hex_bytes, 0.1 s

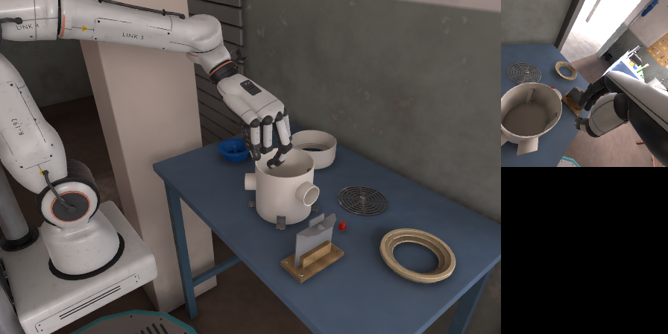R 23 437 754, 4 100 -5, 80 -6 -59, 28, tips 21 42 177, 34 91 178, 9 91 178, -14 57 94, -30 55 84. Base. Camera 664, -1 53 85, 100 2 0

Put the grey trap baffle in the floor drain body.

7B79168687EE7FC899CAE800800800800800800800800800800800800800800800800800800
